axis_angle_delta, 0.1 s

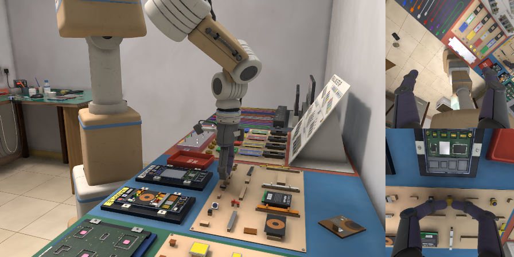R 218 -420 822, 0 0 -100, 69 72 0, 6, tips 0 -12 130, 0 10 131. L 397 99 1287, 0 0 -100, 0 -100 0, 126, tips 0 75 146, 0 -74 147. Base. Camera -168 -1044 1145, 41 88 -26, 91 -42 0

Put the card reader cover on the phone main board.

right position: -1.8 0.9 1.7; rotation: 0.12 0.99 -0.04 0.1; gripper: 0.0; thumb: 0.0 0.5 -0.3; index: 0.0 -0.5 -0.3
left position: 0.0 0.0 0.0; rotation: -0.70 -0.72 0.02 0.1
base: 0.0 0.0 0.0
